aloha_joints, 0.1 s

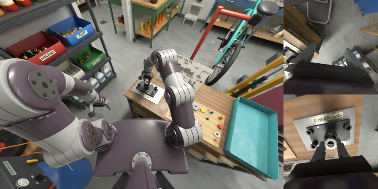R joints -14 55 9 77 1 40 48, 530 -66 143, -1 1 -100, 56 83 0, 38. L joints 19 -13 24 141 0 28 -19, 236 249 280, 0 0 -100, 0 100 0, 94. Torso joints 850. Base. Camera 8 -1 858, 48 -2 -88, -3 -100 0
[0.327, -0.235, 0.422, 2.470, 0.001, 0.484, -0.328, 1.00, -0.252, 0.959, 0.151, 1.346, 0.014, 0.694, 0.840, 0.40, 0.850, 0.000, 0.000, 0.000]

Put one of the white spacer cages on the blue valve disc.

[0.327, -0.235, 0.422, 2.469, 0.002, 0.484, -0.330, 1.00, -0.253, 0.980, 0.157, 1.333, 0.017, 0.673, 0.838, 0.37, 0.850, 0.000, 0.000, 0.000]
